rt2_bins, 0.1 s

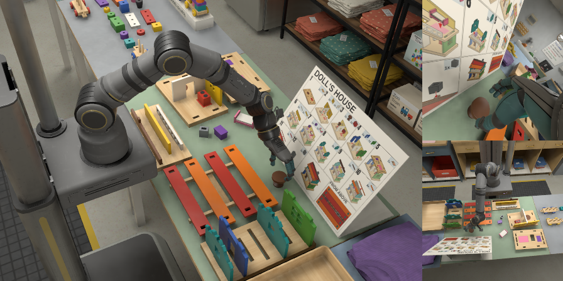R 510 -235 64, 0 0 -100, 14 -99 0, 56, tips 12 5 105, 20 73 106, 5 73 105. Base. Camera -93 -981 1103, 32 64 -70, 90 -44 0

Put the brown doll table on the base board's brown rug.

0 128 128 123 128 128 128 79 128 128 128 128 128 128 128 128 128 128 128 128
